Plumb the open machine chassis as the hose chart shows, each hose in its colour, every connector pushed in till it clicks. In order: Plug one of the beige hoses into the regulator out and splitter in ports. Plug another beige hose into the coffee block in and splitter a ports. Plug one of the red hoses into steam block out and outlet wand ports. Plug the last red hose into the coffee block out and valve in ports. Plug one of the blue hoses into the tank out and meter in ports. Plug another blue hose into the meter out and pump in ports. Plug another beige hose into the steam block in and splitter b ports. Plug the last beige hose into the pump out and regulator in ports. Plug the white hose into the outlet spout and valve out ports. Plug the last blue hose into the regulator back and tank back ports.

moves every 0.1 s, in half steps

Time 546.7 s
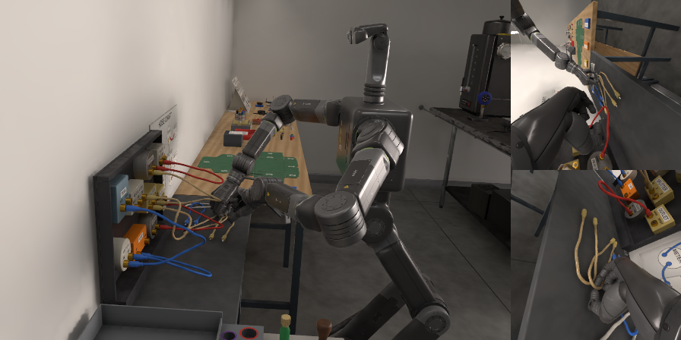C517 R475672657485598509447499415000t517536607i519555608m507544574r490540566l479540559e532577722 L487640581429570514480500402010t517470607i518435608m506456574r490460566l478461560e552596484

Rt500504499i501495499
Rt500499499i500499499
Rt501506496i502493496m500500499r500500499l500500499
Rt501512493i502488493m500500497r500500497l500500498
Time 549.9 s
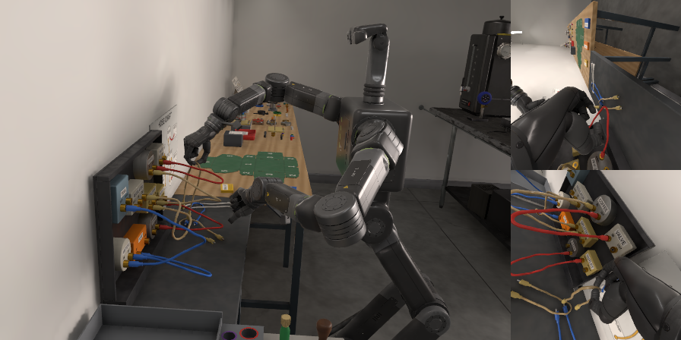C517 R452613627486599500423489437000t518537606i519553607m507545563r490543556l478542551e521553707 L487640581430570514480500402010t517470607i518435608m506456574r490460566l478461560e552596484

R503498502
hold
hold
hold
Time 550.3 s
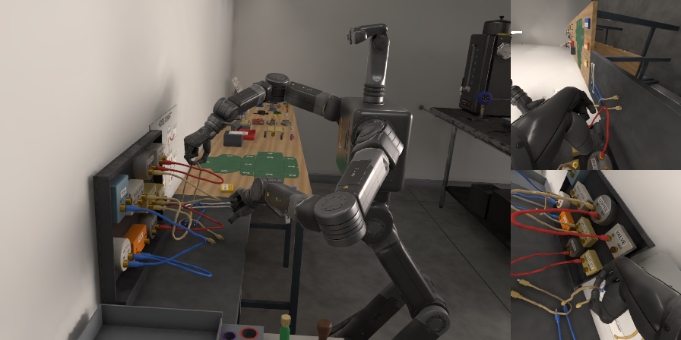C517 R452613627486599500423489437000t518537606i519553607m507545563r490543556l478542551e521553707 L487640581430570514480500402010t517470607i518435608m506456574r490460566l478461560e552596484

R499472502
R499444502
R497428500t501508496i501493496
R500438497t501507497i501494497
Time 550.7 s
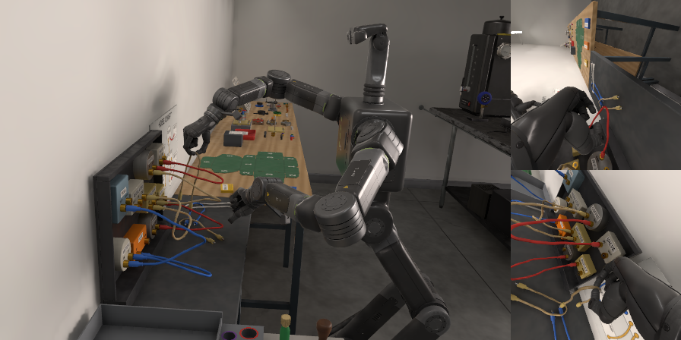C517 R452603627486599500423489437000t518537606i519553607m507545563r490543556l478542551e522550707 L487640581430570514480500402010t517470607i518435608m506456574r490460566l478461560e552596484

R506476472e493484480
R517516450e484492468
R531516461
R540492493
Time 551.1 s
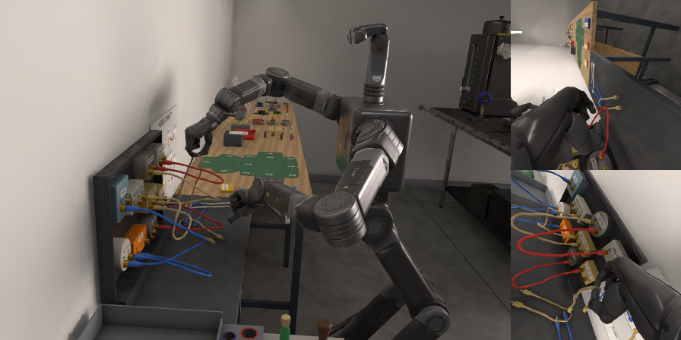C517 R455603620486599500423490436000t518537606i519553607m507545563r490543556l478542551e521547702 L486640580430570514481500402010t517470607i518435608m506456574r490460566l478461560e552596484

R548474513
R547474520
R530492530498500499500
R511512538
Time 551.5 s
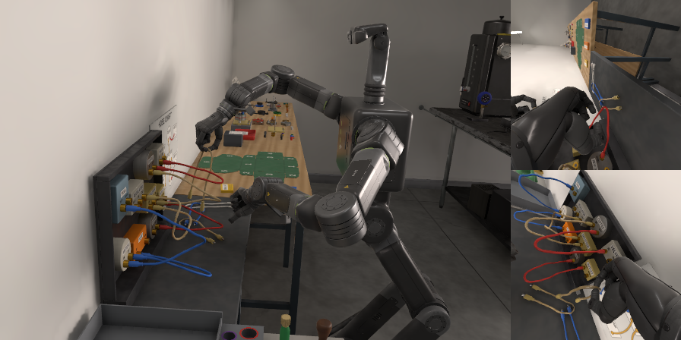C517 R463600625486599499423489437000t518537606i519553607m507545563r490543556l478542551e525545709 L487640581429570514480500402010t517470607i518435608m506456574r490460566l478461560e552596484

R503524547
R498520546i501493497e519510529
R484502535
R471484523
